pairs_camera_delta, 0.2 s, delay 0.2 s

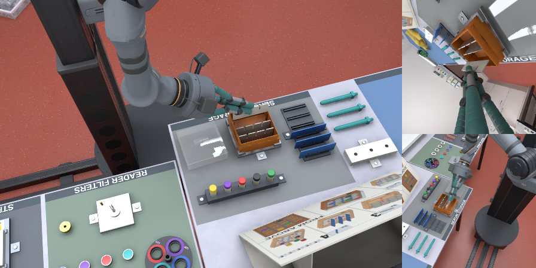R 117 -67 1023, 81 12 57, -52 59 62, 2. Camera 924, -6 -54 -84

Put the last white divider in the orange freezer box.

position x=+1 y=+5 z=+9 rotation rx=+0.0 ry=+0.3 rz=+0.4 grip=-2
